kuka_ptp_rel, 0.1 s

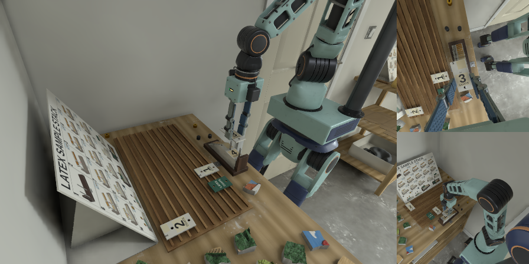R joints -54 16 -57 129 20 43 72, 380 11 141, 0 -1 -100, -100 -2 0, 41. Torso joints 397. Base. Camera 832 460 533, -47 -69 -55, -85 52 7

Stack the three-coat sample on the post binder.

PTP_REL {A1 0.10, A2 -0.09, A3 0.08, A4 0.03, A5 0.22, A6 -0.07, A7 0.10}
GRIP(32.0)
